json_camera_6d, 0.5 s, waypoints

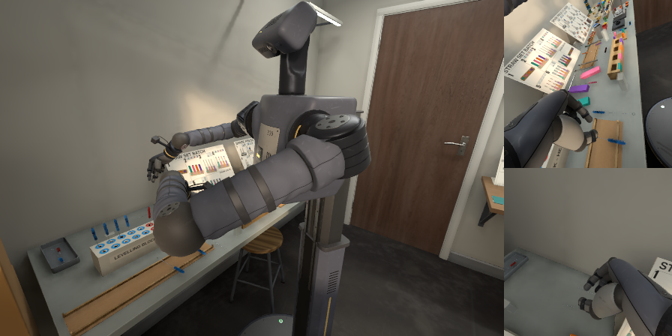R -449 47 1033, -28 96 -2, -77 -21 60, 5, tips 15 32 125, 15 61 125, 7 43 74, -10 40 66, -21 39 59. L -199 190 854, 8 94 33, -10 34 -94, 6, tips 15 -32 125, 16 -62 126, 6 -44 74, -10 -40 66, -21 -39 60. Base. Camera 603, 1 -95 -32
{"right": {"position": [-0.449, 0.047, 1.033], "rotation": [-0.568, -0.184, -0.802, -0.774, -0.211, 0.597], "gripper": 0.005, "thumb": [0.015, 0.032, 0.125], "index": [0.015, 0.061, 0.125], "middle": [0.007, 0.043, 0.074], "ring": [-0.010, 0.040, 0.066], "little": [-0.021, 0.039, 0.059]}, "left": {"position": [-0.199, 0.190, 0.854], "rotation": [0.992, -0.039, -0.118, -0.098, 0.340, -0.935], "gripper": 0.006, "thumb": [0.015, -0.032, 0.125], "index": [0.016, -0.062, 0.126], "middle": [0.006, -0.044, 0.074], "ring": [-0.010, -0.040, 0.066], "little": [-0.021, -0.039, 0.060]}, "base": [0.000, 0.000, 0.000]}

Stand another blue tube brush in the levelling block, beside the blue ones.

{"right": {"position": [-0.449, 0.047, 1.033], "rotation": [-0.568, -0.184, -0.802, -0.774, -0.211, 0.597], "gripper": 0.006, "thumb": [0.015, 0.032, 0.125], "index": [0.015, 0.062, 0.125], "middle": [0.007, 0.043, 0.074], "ring": [-0.010, 0.040, 0.065], "little": [-0.021, 0.039, 0.060]}, "left": {"position": [-0.183, 0.235, 0.845], "rotation": [0.775, 0.350, -0.526, -0.619, 0.256, -0.742], "gripper": 0.006, "thumb": [0.015, -0.032, 0.125], "index": [0.016, -0.062, 0.126], "middle": [0.006, -0.044, 0.075], "ring": [-0.010, -0.040, 0.066], "little": [-0.022, -0.039, 0.060]}, "base": [0.000, 0.000, 0.000]}
